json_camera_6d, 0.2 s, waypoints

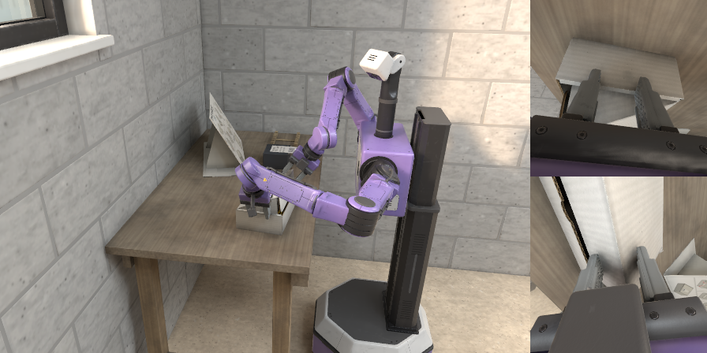R 85 7 1575, -56 67 49, -78 -62 -5, 44. L -18 120 1430, 11 63 77, -96 -12 24, 44. Base. Camera 801, 0 -90 -43
{"right": {"position": [0.085, 0.007, 1.575], "rotation": [-0.267, 0.410, -0.872, -0.784, -0.618, -0.051], "gripper": 0.044}, "left": {"position": [-0.018, 0.120, 1.430], "rotation": [-0.238, 0.771, -0.590, -0.964, -0.117, 0.237], "gripper": 0.044}, "base": [0.000, 0.000, 0.000]}

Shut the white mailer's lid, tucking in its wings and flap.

{"right": {"position": [0.088, 0.018, 1.578], "rotation": [-0.267, 0.410, -0.872, -0.865, -0.501, 0.029], "gripper": 0.044}, "left": {"position": [-0.017, 0.124, 1.433], "rotation": [-0.242, 0.767, -0.594, -0.963, -0.116, 0.243], "gripper": 0.044}, "base": [0.000, 0.000, 0.000]}
